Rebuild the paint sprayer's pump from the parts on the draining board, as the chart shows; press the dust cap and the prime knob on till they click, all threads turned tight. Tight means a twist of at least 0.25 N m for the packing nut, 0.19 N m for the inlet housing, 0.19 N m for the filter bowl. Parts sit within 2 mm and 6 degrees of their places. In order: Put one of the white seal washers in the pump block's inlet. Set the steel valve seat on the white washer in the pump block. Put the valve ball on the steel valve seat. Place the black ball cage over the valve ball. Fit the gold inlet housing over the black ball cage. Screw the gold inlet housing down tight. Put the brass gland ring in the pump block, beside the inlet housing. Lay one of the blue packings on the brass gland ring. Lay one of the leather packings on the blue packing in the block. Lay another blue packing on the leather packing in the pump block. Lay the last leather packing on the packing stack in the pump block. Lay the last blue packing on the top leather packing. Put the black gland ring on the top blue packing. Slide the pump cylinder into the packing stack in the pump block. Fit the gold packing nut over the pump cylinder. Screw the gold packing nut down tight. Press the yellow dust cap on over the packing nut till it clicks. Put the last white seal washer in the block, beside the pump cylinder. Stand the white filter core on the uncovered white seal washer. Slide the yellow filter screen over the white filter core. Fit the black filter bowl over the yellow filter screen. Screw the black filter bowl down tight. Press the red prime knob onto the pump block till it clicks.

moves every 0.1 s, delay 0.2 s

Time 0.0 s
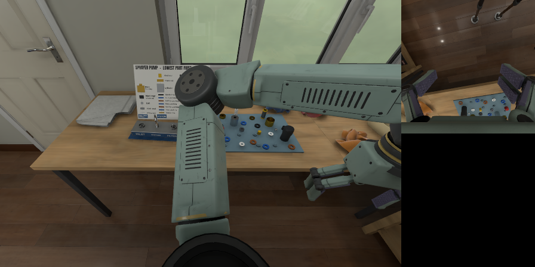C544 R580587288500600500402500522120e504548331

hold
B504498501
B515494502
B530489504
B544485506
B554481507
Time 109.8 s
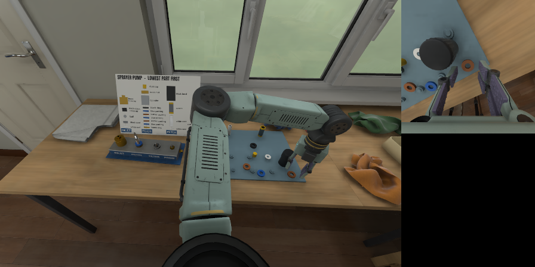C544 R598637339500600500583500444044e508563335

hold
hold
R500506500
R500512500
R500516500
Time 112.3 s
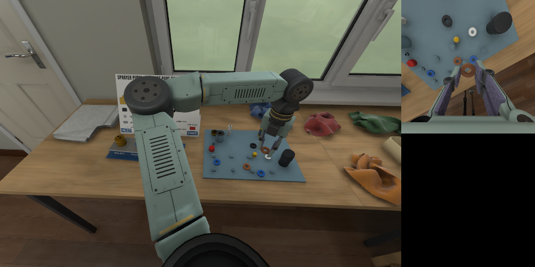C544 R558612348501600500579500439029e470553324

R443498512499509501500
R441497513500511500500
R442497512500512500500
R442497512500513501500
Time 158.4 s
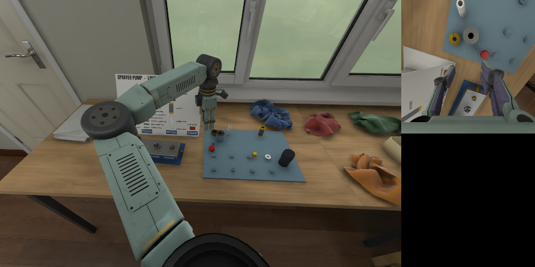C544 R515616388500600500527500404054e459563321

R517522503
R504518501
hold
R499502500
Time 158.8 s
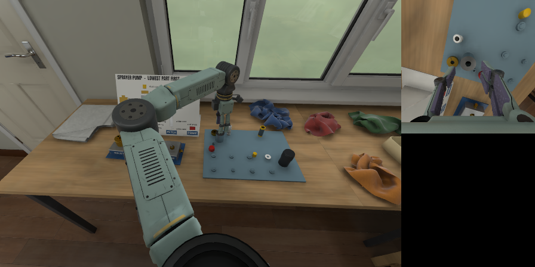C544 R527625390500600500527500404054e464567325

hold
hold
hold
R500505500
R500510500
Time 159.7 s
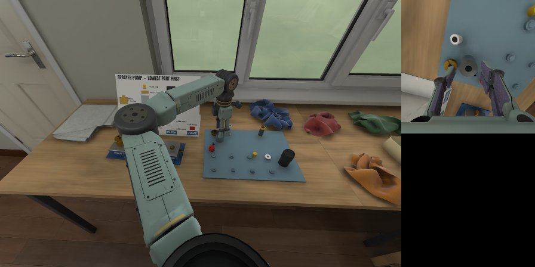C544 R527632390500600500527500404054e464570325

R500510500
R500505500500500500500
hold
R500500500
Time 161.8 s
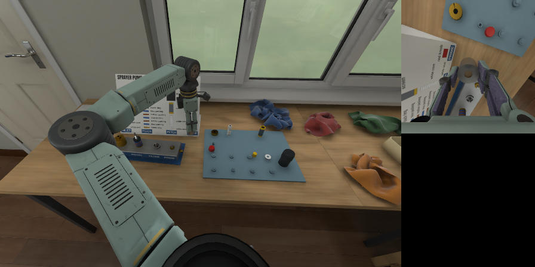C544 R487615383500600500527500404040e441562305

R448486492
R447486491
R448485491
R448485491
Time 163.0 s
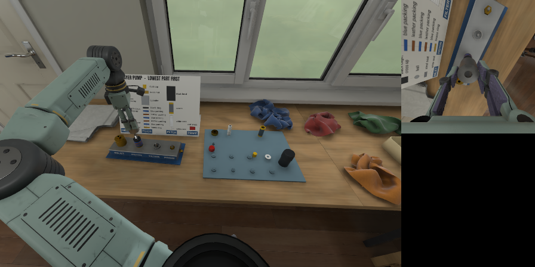C544 R432607374500600500527500404040e428561284

R500518500
R500510500
hold
R501499500
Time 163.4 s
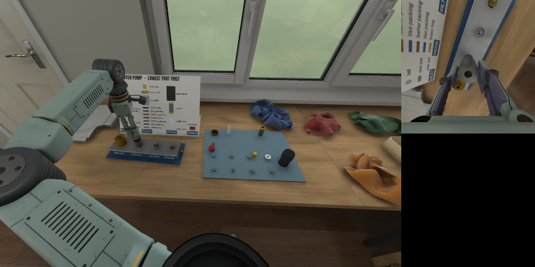C544 R431615374500600500527500404040e427565284

hold
hold
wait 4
R500503500
R500507500
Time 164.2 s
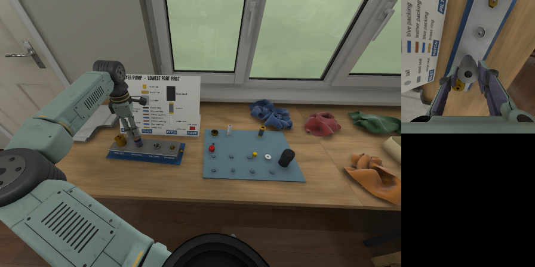C544 R432615374500600500527500404040e427565284

R500509500
R500506500
R500503500
hold
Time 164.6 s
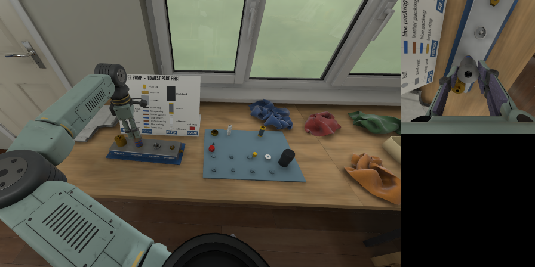C544 R432618374500600500527500404040e427566284

hold
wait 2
R500502499
R500505499
R500507500
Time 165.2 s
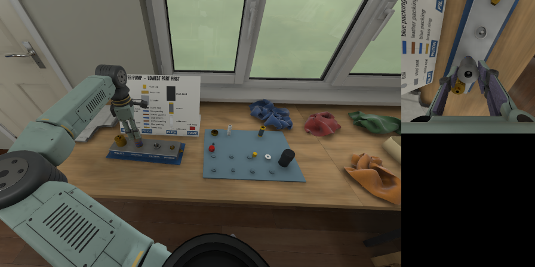C544 R432619374500600500527500404040e426567284

R500508500
R500508500
R500506500
R500503500
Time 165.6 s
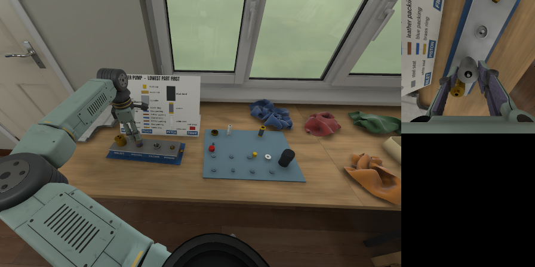C544 R432622374500600500527500404040e426568284

hold
hold
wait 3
R500505500
R500510500
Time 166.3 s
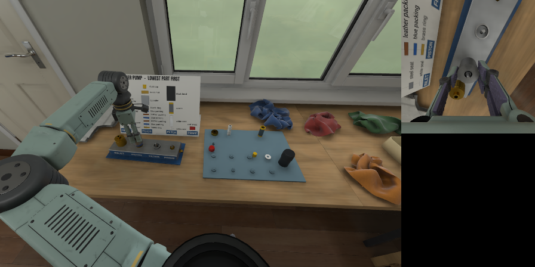C544 R432623374500600500527500404040e426569284

R500513500
R500510500
hold
R500501500
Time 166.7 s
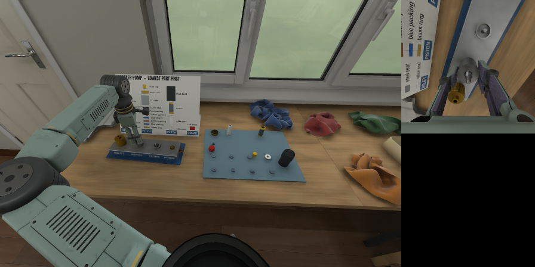C544 R432628374500600500527500404040e426571284

hold
hold
hold
R500501500500500500510
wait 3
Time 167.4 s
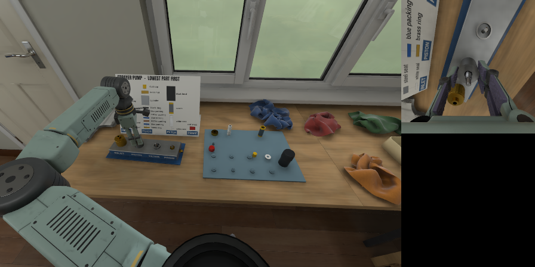C544 R432628374500600500527500404045e426571284

hold
hold
R500496500
R500488500
R500477500
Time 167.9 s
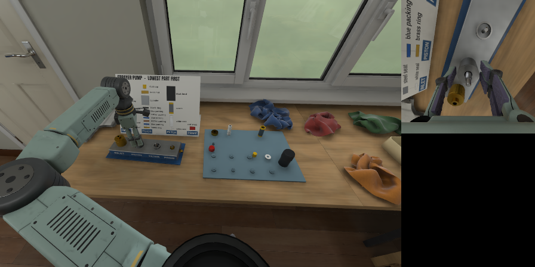C544 R432628374500600500527500404051e426571283

R500469500
R502463500
R506459501e505484504
R518467504
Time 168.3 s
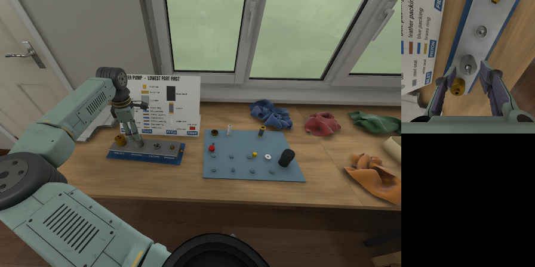C544 R432616374500600500527500404051e427565284

R536486509
R550501512500499500500
R554507513500498500500
R553507513500497500500
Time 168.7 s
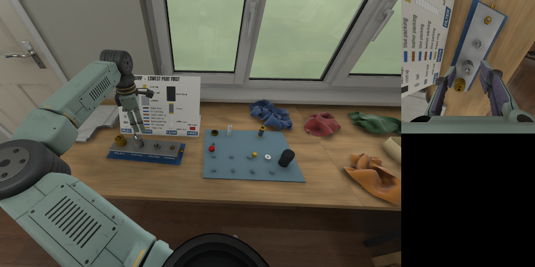C544 R445608377500600500527500404051e430562289

R554507514500495500500
R554507515500493500500
R554507516500492499500
R553507516500491499500
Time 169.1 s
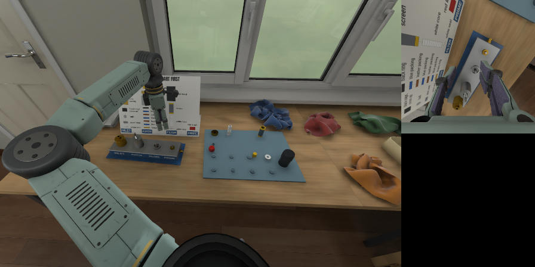C544 R467611383500600500534500406051e436562299

R552508516500490500500
R552508516500490500500
R554507517500490500500
R553507517500491500500
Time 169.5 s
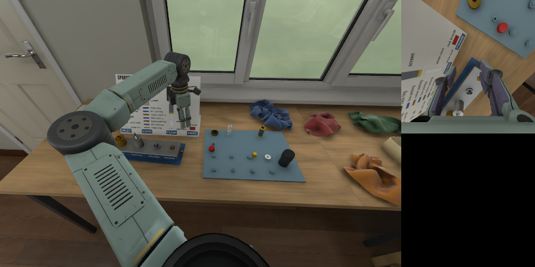C544 R489615390500600500547500411051e446562311

R552507518501493500500
R551509519501494499500
R550511519501496499500
R540521515500498500500
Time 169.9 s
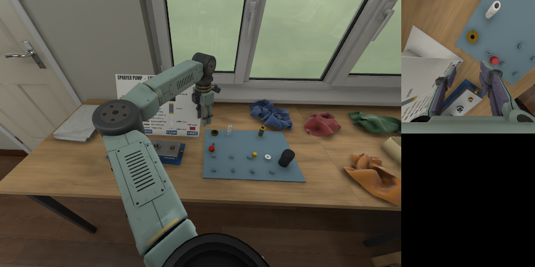C544 R511618397500600500556500417051e461563322

R523536508
R507542503501499500500
R501534501
R500519500
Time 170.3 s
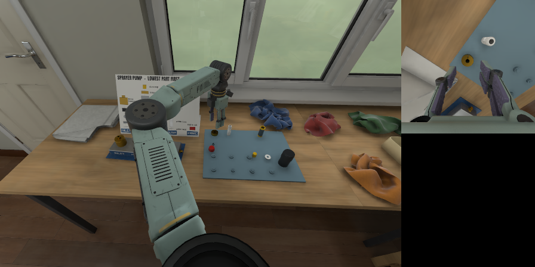C544 R522630401500600499558500419051e470570328

R500508500
hold
hold
hold
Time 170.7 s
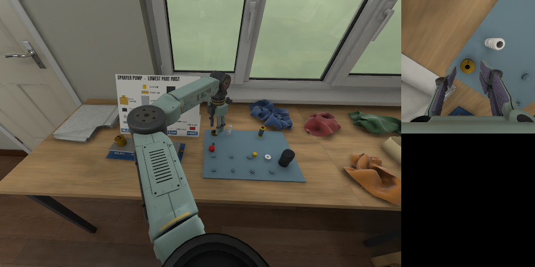C544 R522635401500600500558500419051e469572328

hold
R499506500
R499513501
R499519501
R500518500500500500474
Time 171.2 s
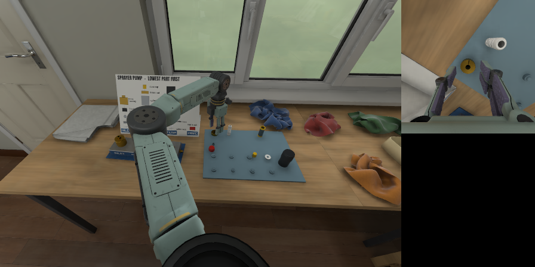C544 R522638402500600500558500419051e469573328

R500512500
R500505500
hold
hold
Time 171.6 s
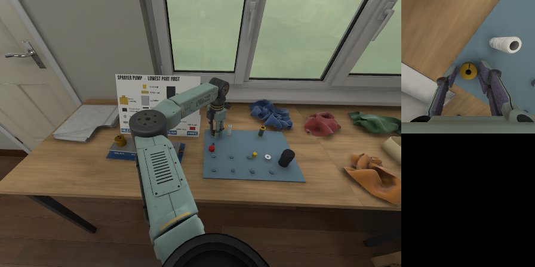C544 R521643402500600500558500419044e469576328

hold
hold
hold
R499494500
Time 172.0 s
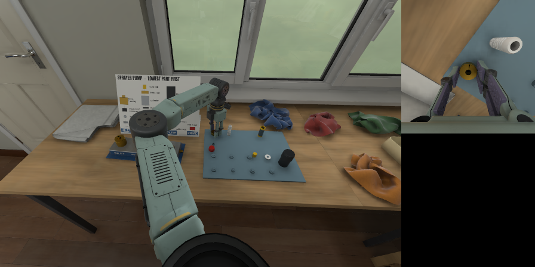C544 R522643402500600500558500419036e469576328

R499486498
R496478488
R492475477
R485478468
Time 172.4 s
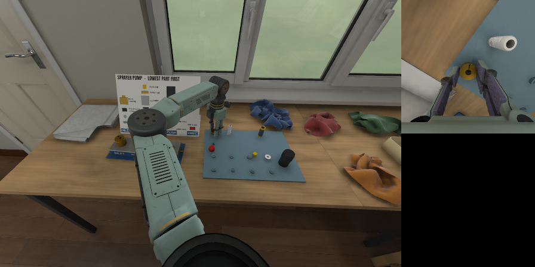C544 R521638400500600500558500419036e467573327

R478483463
R470486463
R465486467499499500500
R461487473498493500500
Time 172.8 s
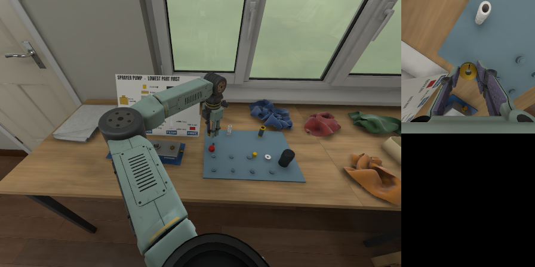C544 R512631386500600501558501419036e453568317

R458487477498486500500
R456487482499482500500
R455486486500481500500
R454486490500481500500e480496473
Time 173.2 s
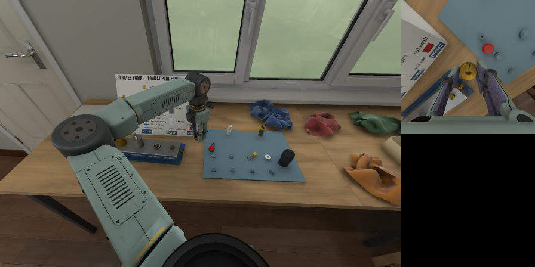C544 R496625376500600500571500429036e440564304

R453487492499480500500
R452487494499480500500
R452486496500480500500
R453486497500480500500
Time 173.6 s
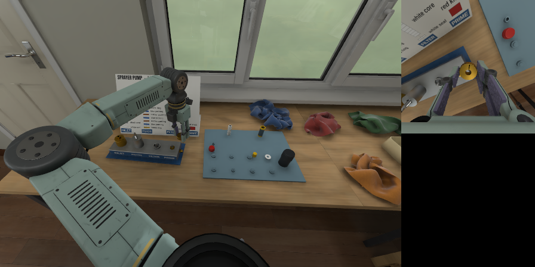C544 R477620372500600500588500452036e433562293

R453487499500479500500
R453487500500480501500
R452487502500480501500
R452487503500481501500
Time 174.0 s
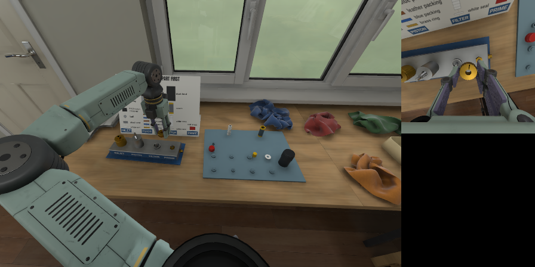C544 R457614372501600500598500479036e429559286

R453488503500481500500
R456493503500481500500
R463499504500483501500
R477507503500489501500
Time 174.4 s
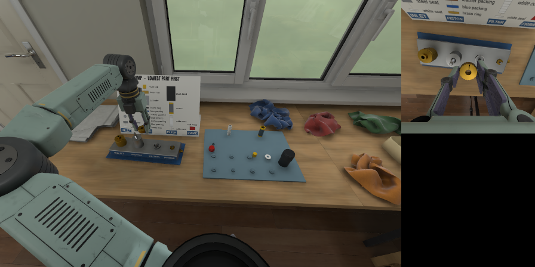C544 R438610373501600500600499507036e428557283

R491512502
R498509501
R500503500
hold
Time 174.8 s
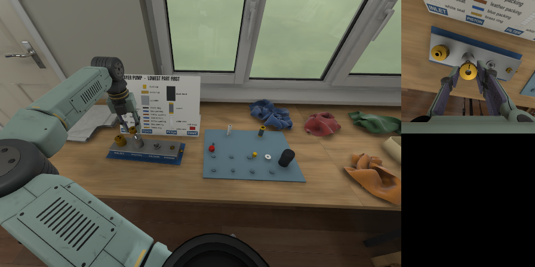C544 R431613374500600500599500517036e428559283

hold
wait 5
R500505500
R500511500
R500515500
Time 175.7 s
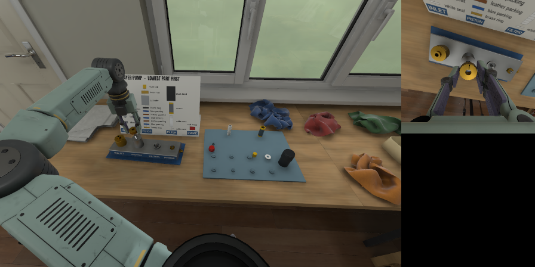C544 R432613374500600500599500517036e428559283

R500514500
R500512500
R500510500
R500506500
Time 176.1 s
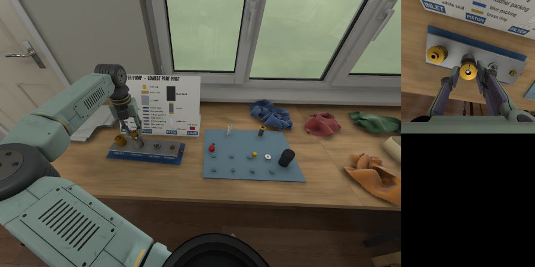C544 R431619374500600500599500517036e427562283

hold
hold
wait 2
R501501500500522500500
R501502500500545500500
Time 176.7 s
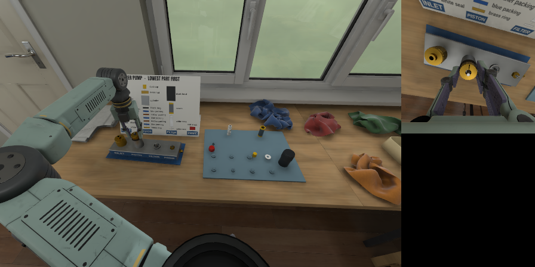C544 R431621374500600500599500517036e427563283

R501502500500557500500
R501502500500556500500
R501502500500557500500
R501502500500558500500
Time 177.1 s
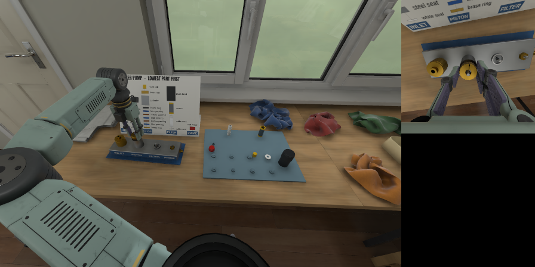C544 R431621374500600500591500459036e427565283

R501502500500558500500
R501502500500558500500
R501502500500558500500
R501502500500557500500
